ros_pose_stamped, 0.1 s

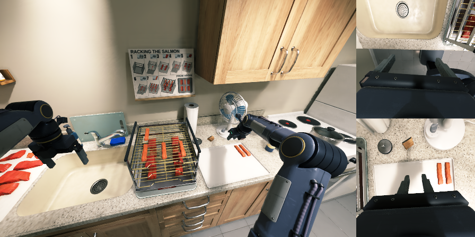R 609 -449 353, 46 3 -89, 7 -100 0, 32. L 418 369 494, 0 0 -100, 0 -100 0, 110. Base. Head -8 32. Camera 62 -13 887, 84 -12 -53, -14 -99 0
right_pose: {position: {x: 0.6091, y: -0.4490, z: 0.3535}, orientation: {x: -0.971, y: -0.033, z: -0.236, w: 0.007}}
right_gripper: {position: 0.0322}
left_pose: {position: {x: 0.4183, y: 0.3694, z: 0.4935}, orientation: {x: -1.000, y: -0.002, z: 0.001, w: 0.001}}
left_gripper: {position: 0.1100}
base: {forward: 0.0000, left: 0.0000, turn_left: 0.000}
head: {pan: -0.138, tilt: 0.560}

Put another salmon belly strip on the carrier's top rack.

right_pose: {position: {x: 0.6030, y: -0.5022, z: 0.3204}, orientation: {x: -0.972, y: -0.033, z: -0.233, w: 0.006}}
left_pose: {position: {x: 0.4184, y: 0.3695, z: 0.4935}, orientation: {x: -1.000, y: -0.002, z: 0.001, w: 0.001}}
base: {forward: 0.0001, left: 0.0000, turn_left: 0.000}
